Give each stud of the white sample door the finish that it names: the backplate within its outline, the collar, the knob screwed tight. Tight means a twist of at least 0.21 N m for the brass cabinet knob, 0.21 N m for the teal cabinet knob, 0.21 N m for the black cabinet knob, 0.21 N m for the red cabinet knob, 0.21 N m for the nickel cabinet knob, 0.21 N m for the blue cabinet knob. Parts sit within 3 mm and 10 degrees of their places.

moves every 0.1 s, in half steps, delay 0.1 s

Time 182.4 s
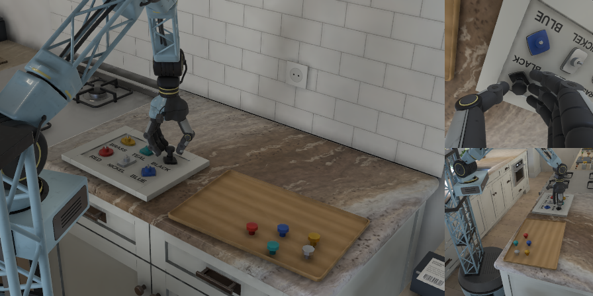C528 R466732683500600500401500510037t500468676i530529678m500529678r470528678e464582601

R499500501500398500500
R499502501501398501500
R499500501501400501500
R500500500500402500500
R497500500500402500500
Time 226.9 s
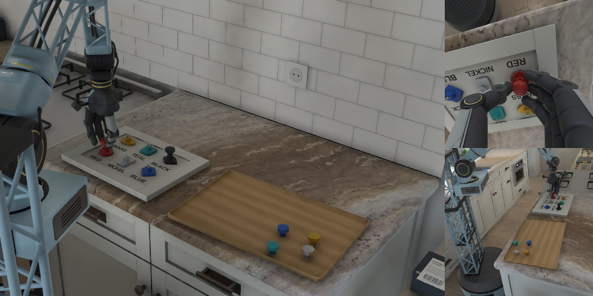C528 R413732693500600500460500592026t500477675i530518676m500527678r470518676e420575619

R499500499501612499500
R499500499499614499500
R499500501499614499500
R499500501500614500500
R500498500501614499500
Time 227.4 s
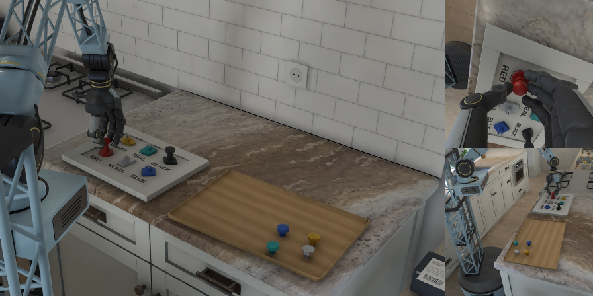C528 R413732693499600500557500582026t500476675i530518676m500526678r470518676e404574621

R500500500500614497500
R500500500500614497500
R500500500501614499500
R501500501500612500500
R501500501500610500500
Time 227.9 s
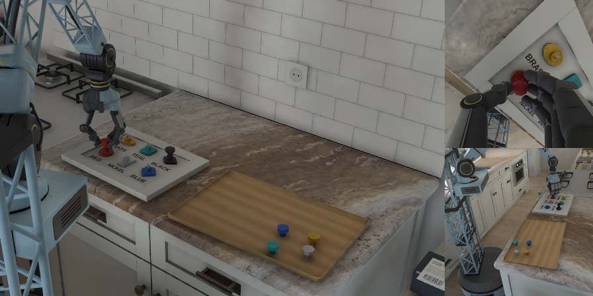C528 R412732694499600500600501495027t500476675i530518676m500526678r470518676e389576622

R501500501499610499500
R501500501500608497500
R501500501500608497500
R503500500501606499500
R503500500501604499500
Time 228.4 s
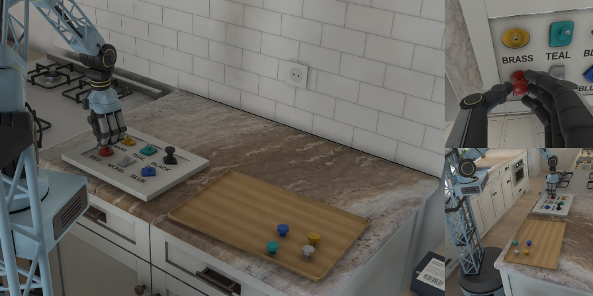C528 R412732694500600500553500415027t500476675i530518676m500526678r470518676e374581624

R503500500500604500500
R503500500499602499500
R503500500499598499500
R501500499501590499500
R501500499501568499500
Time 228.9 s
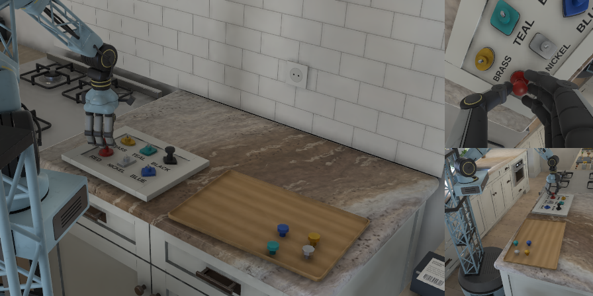C528 R413732694500600500468500405027t500476675i530518676m500526678r470518676e363587625

R501500499500544500500
R501500499500520500500
hold
hold
R500500500500500500500
Rt500507498m500491498
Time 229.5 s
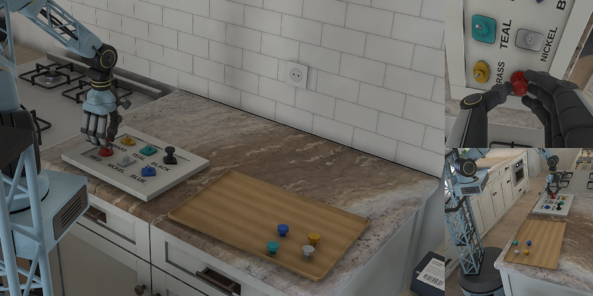C528 R413732694500600500450500413027t500476675i530518676m500526678r470518676e360589625

R500498497500498500500t500503499m500497499
R500498497500492500500t500499500m500501500
R500500497500478500500i500501500r500501500
R499500499500462500500t500499500i500502500m500501500r500502500
R499500499500438500500m500501500
R499500499499416501500t500498500i500504500m500503500r500504500
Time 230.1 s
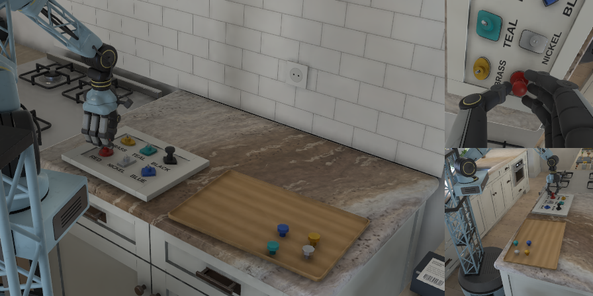C528 R413732694500600500468500405030t500474676i530519676m500528678r470519676e364586624

R499498499499404501500t500495500i500506501m500504500r500507501
R499498499500400500500t500494499i500507501m500502499r500508501
R499500499500398500500i500506501r500507501
R500498500500396500500t500498500i500504501m500498500
R500500500499396501500i500503501
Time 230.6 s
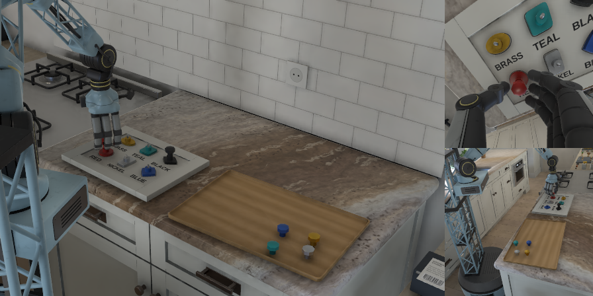C528 R412732694500600500551500414039t500468675i530527677m500530678r470527677e376580623

R500498497499396501500
R500500497499394501500
R501500499499392501500
R500500500500390503500
R500498500500390503500
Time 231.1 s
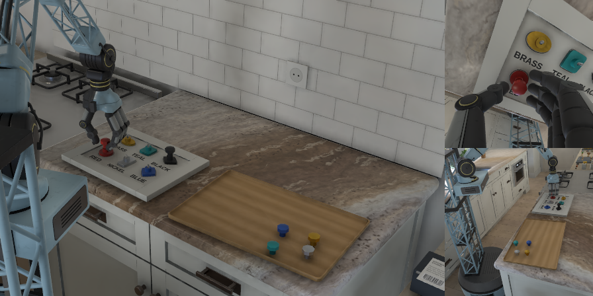C528 R413732694500600500600500492037t500468676i530529678m500529678r470528677e390576622

R500498497499390501500
R501500499500390500500
R501500499501390501500
R501500499500390503500
R503498500499390501500
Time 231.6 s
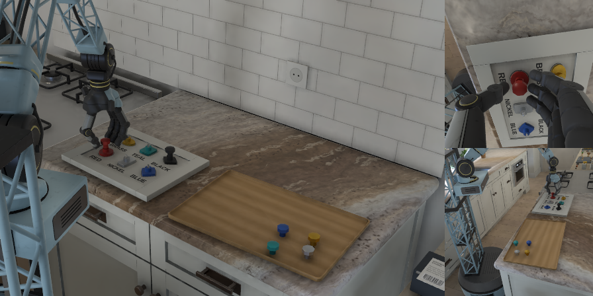C528 R413732693500600500562499579037t500468676i530529678m500529678r470528677e404574621

R503500500499390501500
R501500499499390501500
R503500500499390501500
R501500501500390500500
R501500501500390500500
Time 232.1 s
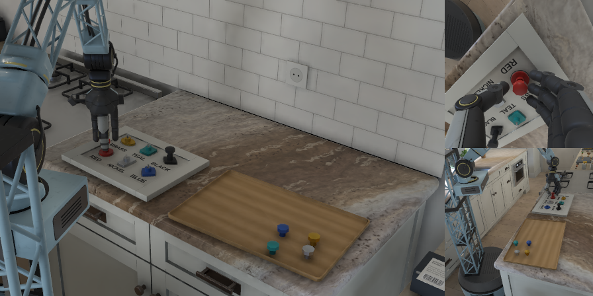C528 R413732693500600500468500595037t500468676i530529678m500529678r470528677e419575619

R500500500499390501500
R501500501499390501500
R501502501500392503500
R500500500500394503500
R500500500500396500500
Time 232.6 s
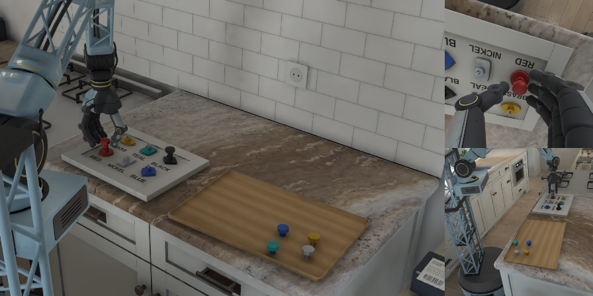C528 R413732694500600500404500527037t500468676i530529678m500529678r470528677e434579617

R499500501500396500500
R497500500499396501500
R500500500499396501500
R501500499501398501500e556530491
R499500501501400501500
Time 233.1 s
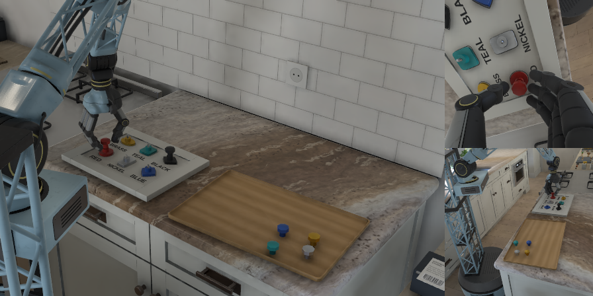C528 R413732694500600499421500439037t500468676i530529678m500529678r470528677e447585616

R500500500500402500500
R499500501500402500500
R497502500499402501500e556542491
R499500499499406501500e566552489
R501500499501410501500
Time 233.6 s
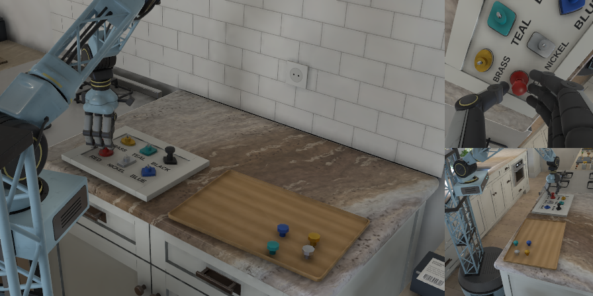C528 R413732694500600499497499400037t500468676i530529678m500529678r470528677e460595614

R500500500501426501500
R497500500500450500500
R497500500500474500500
R500500500500490500500
hold
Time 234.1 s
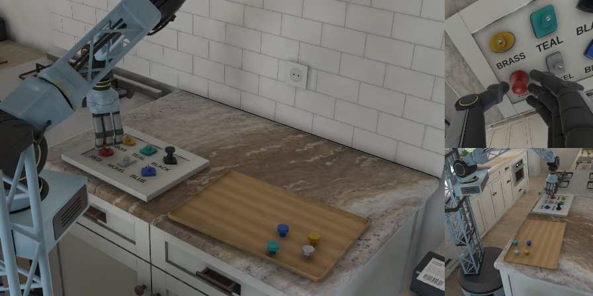C528 R413732694500600500544500410037t500468676i530529678m500529678r470528677e464598613

R500500500
Rm500499500r500501501
Rt500504500i500497500m500496500r500497501
R500500500t500507500i500493500m500492500r500494500
Rt500510500i500490500m500494500r500490500
R499500501500502500500t500506500i500495500m500499500r500494500
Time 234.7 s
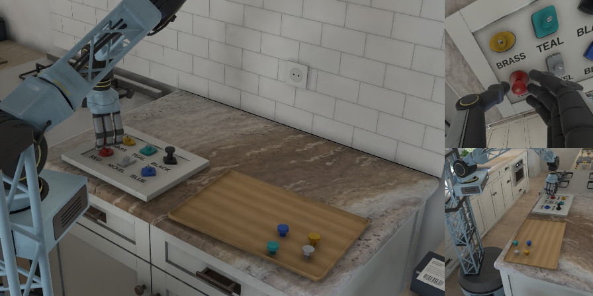C528 R413732694500600500544500410030t500472676i530525678m500526679r470525678e464598613

R499500501t500499500i500495500r500495500
R500502500500502500500t500502499i500500499m500496499r500500499
R500502500500508500500t500506498i500498499m500492498r500498499
R500500500500516500500t500511497i500497499m500491498r500497499e501500499
R500500500500534500500
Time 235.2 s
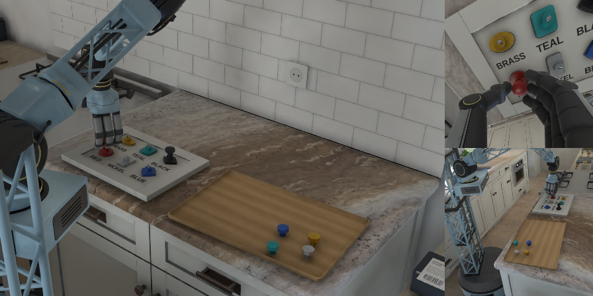C528 R413732694500600500540500408027t500475676i530520677m500526679r470519677e464598613

R501500499500556500500i500497499m500490497r500497499
R501500499500574500500t500510496r500498499
R501500499500586500500
R501500499500592500500t500510497i500499500e455462506
R501500499500596500500e438452509
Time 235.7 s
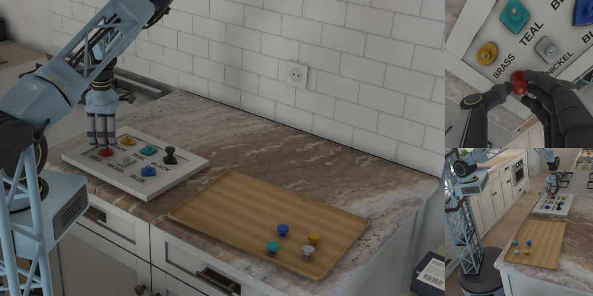C528 R413732694500600500482500402026t500476675i530516676m500526679r470516676e457592614

R501500499501598499500
R501500499500600497500
R503500497499600499500
R501500499500600500500
R501500496500602500500
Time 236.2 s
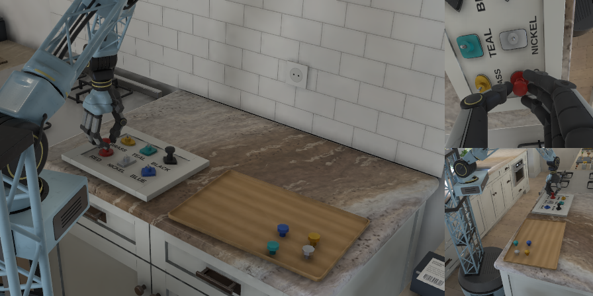C528 R414732694500600500413500451026t500477676i530516676m500527679r470516676e443583616

R500500497500604500500
R500500497499604499500
R500500497499604499500
R500500497500606497500
R499500499501608499500
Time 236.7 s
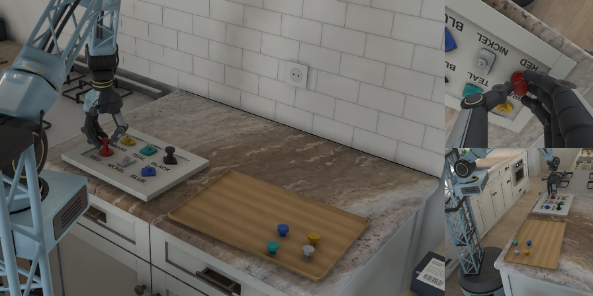C528 R414732694499600500408500540026t500477676i530516676m500527679r470516676e430578618

R499500499501608499500
R499500499500608500500
R499500499499610499500
R499500499499612499500
R500500500499614499500e445496508
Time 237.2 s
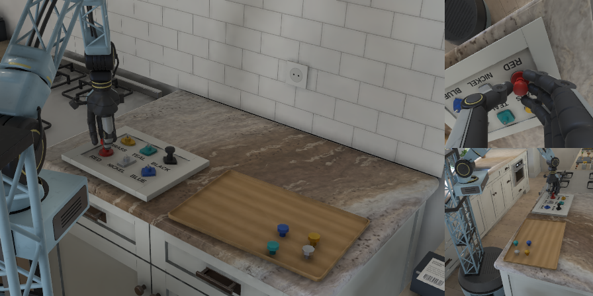C528 R413732693499600500481500598026t500477676i530516676m500527679r470516676e415575620

R499500501500614497500
R500500500500614497500
R500500500501614499500
R500500500500614500500
R500500500500614500500
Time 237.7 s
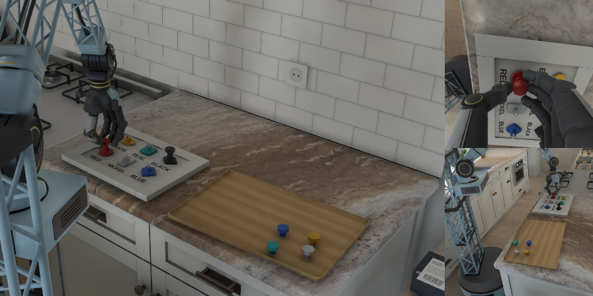C528 R412732693500600500574500568026t500477676i530516676m500527679r470516676e400574621

R501500501499614499500
R501500501500614497500
R503500500500612497500
R501500499500610500500
R503500500500608500500
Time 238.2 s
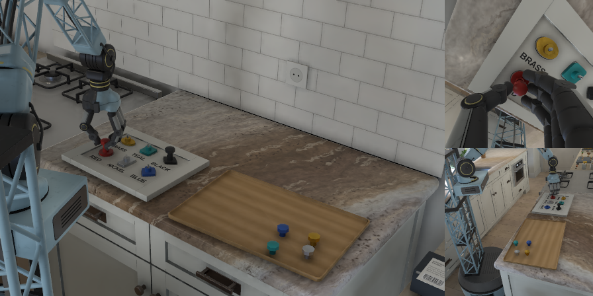C528 R412732694500600500596500474026t500477676i530516676m500527679r470516676e385577623

R503500500500608500500
R501500499500606497500
R501500499500604497500
R501500499499604499500
R503500497500604500500
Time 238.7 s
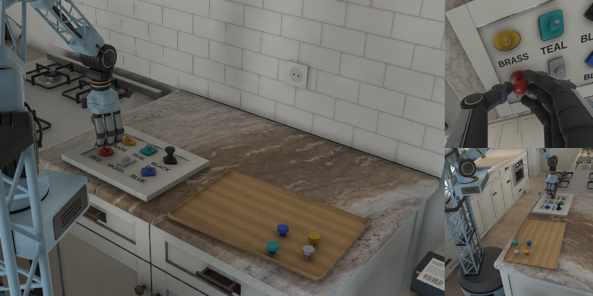C528 R412733694500600500535500406026t500477676i530516676m500527679r470516676e371583624

R503500497501600499500
R503500497501594499500
R501500499500576500500
R501500499500552500500
R500500497500530500500
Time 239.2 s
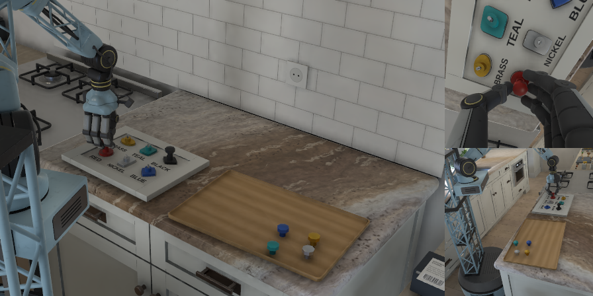C528 R413733695500600500458500409026t500477676i530516676m500527679r470516676e361588625

Ri500499500m500488497r500499500
hold
hold
R500500497500496500500t500505499m500494499
R500498497500490500500t500501500i500501500m500501500r500501500
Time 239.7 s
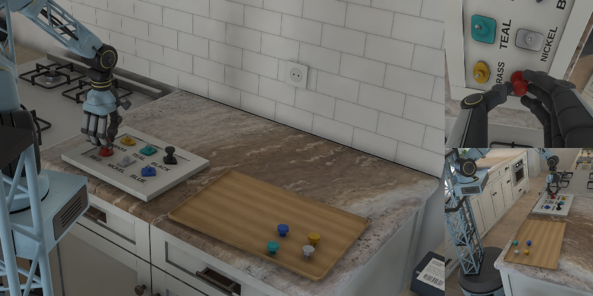C528 R413733694500600500450500413026t500477676i530515676m500527679r470515676e361589625

R500498497500476500500t500499500
R497500497499458499500i500502500r500502500
R497500497497434500500t500499499i500502500m500501499r500502500
R499500499499414501500i500503500m500502500r500503500
R500500500500402503500t500496499i500506500m500505500r500506500
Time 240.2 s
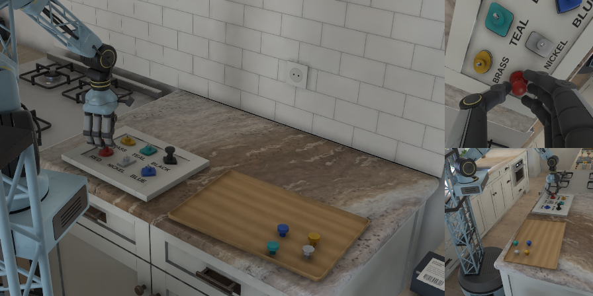C528 R413733694500600500492500400031t500473676i530517676m500528678r470517676e366585624

R499500499501398501500t500494499i500510501r500510501
R499500499500396500500m500502500
R499498499500396500500t500497500i500507501m500499499r500507501
R501498499499396501500i500504501m500498499r500504501
R501498499499394501500t500501501m500498500
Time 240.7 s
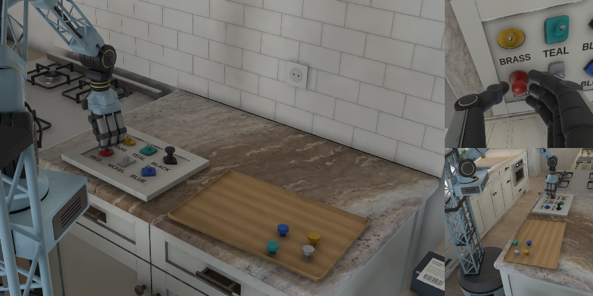C528 R412733694500600500575500434039t500468675i530528677m500531678r470528677e379579623

R501500499499392501500
R499500499499392501500t500501500m500499500
R500500497500392503500
R500498497500392503500
R501500499499392501500
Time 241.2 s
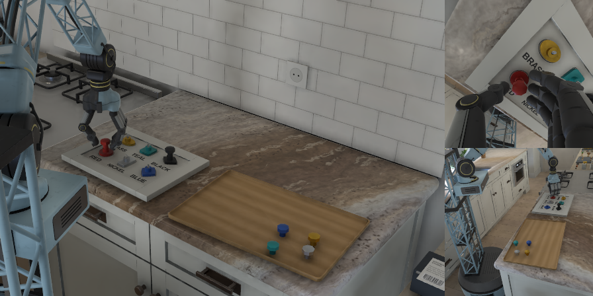C528 R413732693500600500597500524037t500469676i530528678m500529678r470529678e394575622

R501500501500392500500
R500500500501392501500
R503498497500394503500
R504498499499394501500
R503500500499392501500
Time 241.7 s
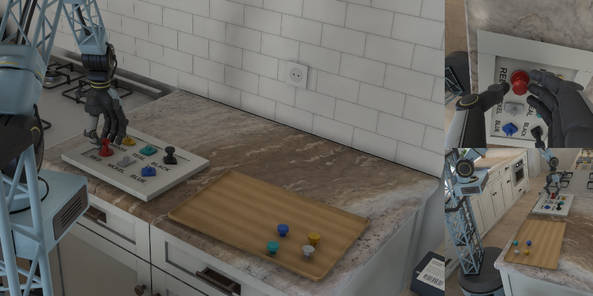C528 R413732693500600500536500593037t500469676i530528678m500529678r470529678e408574621

R500500500499392501500
R503500500499392501500
R501500501501392501500
R501500501501392501500
R500500500499392501500
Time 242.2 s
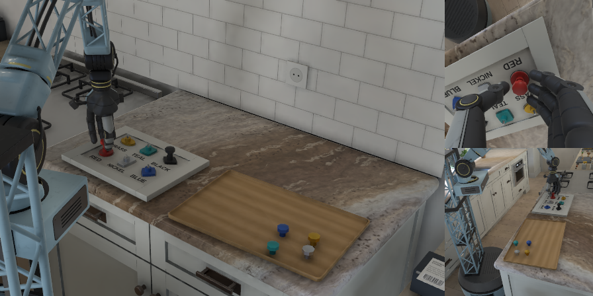C528 R413732693500600500443500582037t500469676i530528678m500529678r470529678e422576619

R500500500499392501500
R501502501499394501500
R500500503501394501500
R500500503501394501500
R497500506500396500500
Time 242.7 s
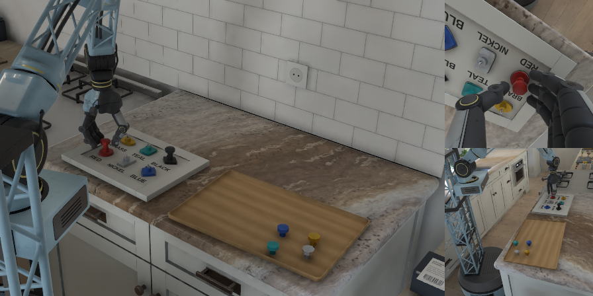C528 R413732694500600500400500501037t500469676i530528678m500529678r470529678e436580617

R497500506500396500500
R493500504500396500500e552530495
R493502501499402501500
R492500503499408501500
R493500501501426501500
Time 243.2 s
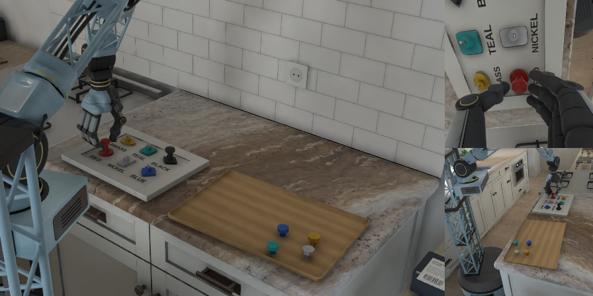C528 R412732695500600499436500423037t500469676i530528678m500529678r470529678e448587616

R494500500501448501500
R497500497500474500500
R497500500500490500500
hold
hold
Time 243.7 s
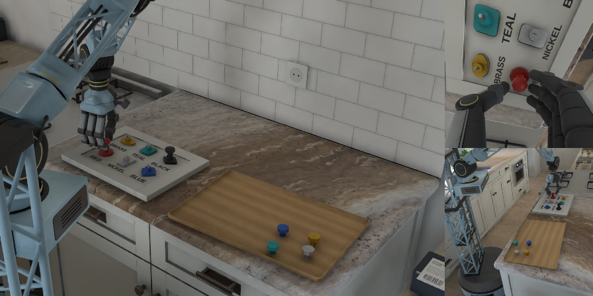C528 R411732695500600500457500410037t500469676i530528678m500529678r470529678e451589616

Rt500502500i500498500m500499500
Rt500520498i500486498m500488499
Rt500525492i500483494m500483494
Rt500525492i500483494m500483494
Rt500527488i500483493m500483494
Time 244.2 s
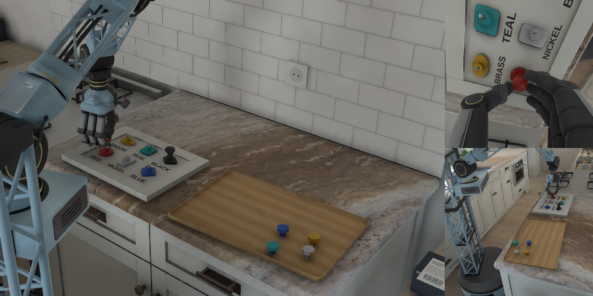C528 R411732695500600500457500410022t500479675i530516674m500525677r470529678e451589616

Rt500528486i500484493m500483494
Rt500529484
hold
hold
hold
R501500499500508500500
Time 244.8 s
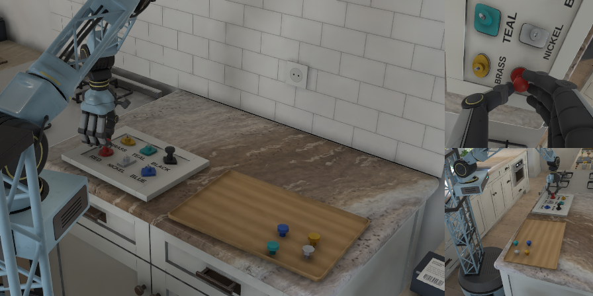C528 R411733696500600500457500410021t500480674i530515674m500525677r470529678e451589616

R501502501500518500500
R503502503500536500500
R504502501501552499500
R507502501501574499500
R507502501501592499500
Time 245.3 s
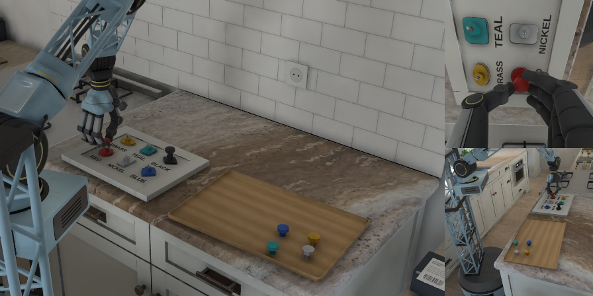C528 R412733696500600500427500431021t500481674i530515674m500526677r470529678e447587617

R508502500500602500500
R510502498501604499500
R510502496500606497500
R508502494500608497500
R508502491500608497500
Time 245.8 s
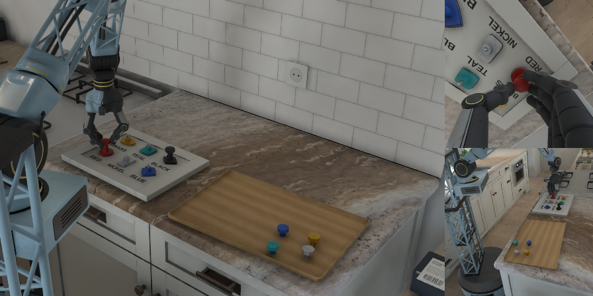C528 R414733696499600500401499517021t500481673i530515674m500526677r470529678e435581618

R507500490501608499500
R504502490500608497500
R503502489500608497500
R500502489500608497500
R498502487499610499500e445486505
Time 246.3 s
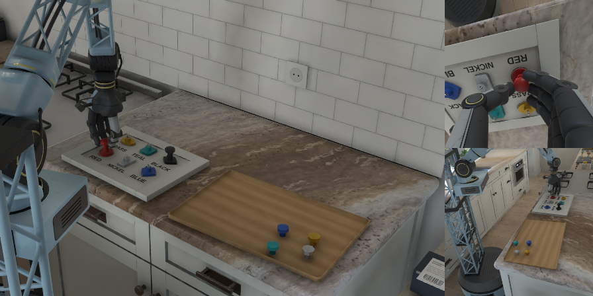C528 R416733694499600501458499591021t500482673i530515674m500526677r470529678e422576619

R497502489499612499500e442490505
R494502489497614497500e435492506
R493500490497614497500
R491502492499614499500
R490502493499614499500
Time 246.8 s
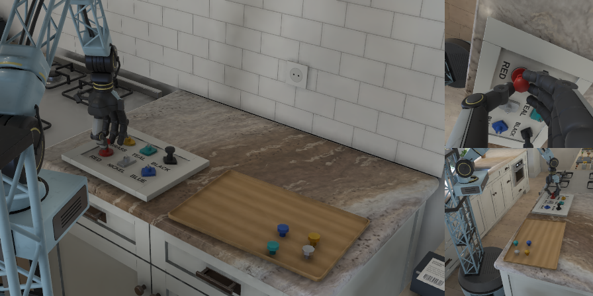C528 R414733692499600501554500584021t500482673i530515674m500526677r470529678e407574620

R490500496499612499500
R489502497497612500500
R490502499499612499500
R490500502499612499500
R492500503499610499500
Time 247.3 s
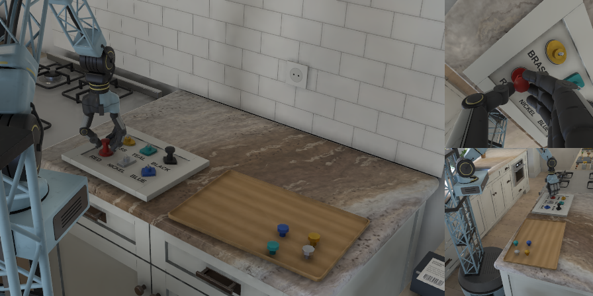C528 R412733691500600501600500499021t500482673i530515674m500526677r470529678e389575622

R493500504499610501500
R494500506500608500500
R496500507500604500500
R497500506500594500500
R500500506500580500500
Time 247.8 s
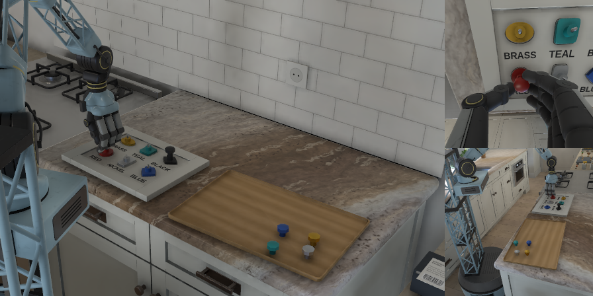C528 R410733693500600500560500420021t500482673i530515674m500526677r470529678e374580623

R501500504500562500500
R500500503500546500500
R501500501501534501500
R500500500501522501500
R501500499501512501500
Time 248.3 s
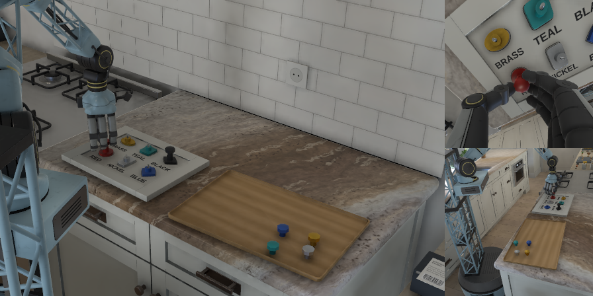C528 R410733694500600500526500404021t500482673i530515674m500526677r470529678e369583624

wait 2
Rt500516493i500491497m500489497
R501500496t500503499i500498500m500498500
Rt500499500i500501500m500501500
R501500496r500501500
R500500494500502500500t500500499i500502500m500501500r500502500
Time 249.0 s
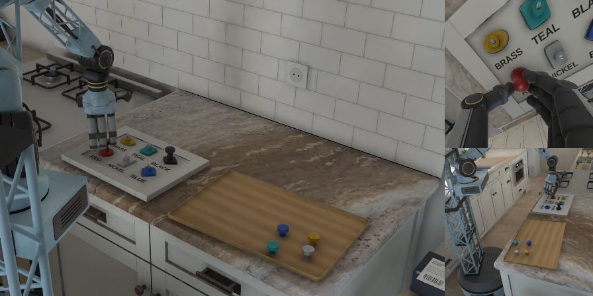C528 R410733694500600500525500403024t500479674i530515674m500527677r470529678e369583624

R499500496m500501500r500503500
Rt500498499i500506501m500504500r500505500
Rt500490500i500514502m500507500r500506500
Rt500486501i500519504m500506500
R501498499t500487502m500503500r500502500
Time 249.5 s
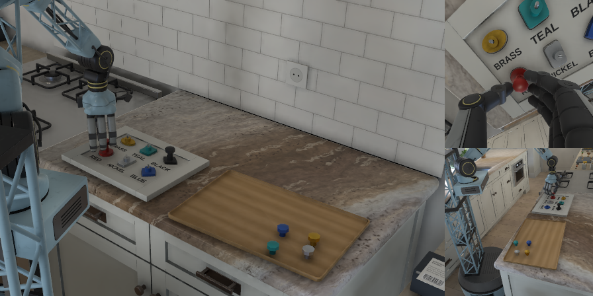C528 R410733694500600500524500403035t500474674i530523675m500532677r470534678e369583624

R500490500t500493502i500506502m500500501r500499500
R500480500t500498501m500498500r500498500
R500464500r500497500
R504458499m500499500
R508464494500496500500
